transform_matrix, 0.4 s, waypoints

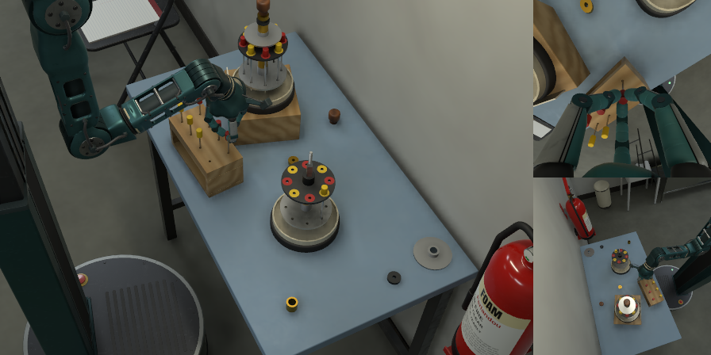R 384 88 176, 0 0 -100, -84 -55 0, 8, tips 0 -11 151, 11 6 151, -11 7 151. Base. Camera 166 -1071 1503, 16 60 -79, 97 -25 1
matrix: 0.550 -0.835 0.001 0.384 -0.835 -0.550 0.004 0.088 -0.003 -0.003 -1.000 0.176; gripper: 0.008; thumb: 0.000 -0.011 0.151; index: 0.011 0.006 0.151; middle: -0.011 0.007 0.151
base: 0.000 0.000 0.000

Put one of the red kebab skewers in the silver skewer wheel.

matrix: 0.546 -0.838 0.007 0.389 -0.838 -0.546 0.003 0.083 0.001 -0.007 -1.000 0.266; gripper: 0.024; thumb: 0.000 0.014 0.134; index: -0.020 -0.012 0.125; middle: 0.020 -0.012 0.125
